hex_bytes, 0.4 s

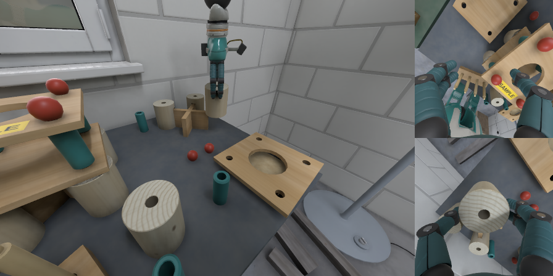R 32 130 494, 3 99 11, -4 11 -99, 73, tips 0 -46 145, 12 45 146, -12 44 147. L -416 7 63, 0 100 1, 15 -1 99, 96, tips 0 57 146, 12 -56 147, -12 -55 147. Base. Head -46 34. Camera 303, 0 57 82, 100 0 0

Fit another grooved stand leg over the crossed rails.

7FB7BB8597007D17FB8978008008008008008008008008008008008008008008003DB800800800800800800800800800800800800800800
